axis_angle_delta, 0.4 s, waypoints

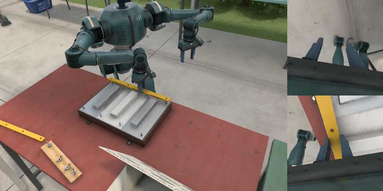R 441 -97 90, 0 0 -100, 51 -86 0, 24. L 387 235 144, 1 0 -100, -4 -100 0, 57. Base. Camera 1261 -474 842, -68 32 -66, 46 89 -5

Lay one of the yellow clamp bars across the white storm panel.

right position: -0.1 0.0 -1.0; rotation: -0.52 0.84 0.15 0.1; gripper: 0.0
left position: 0.0 0.0 0.0
base: 0.0 0.0 0.0
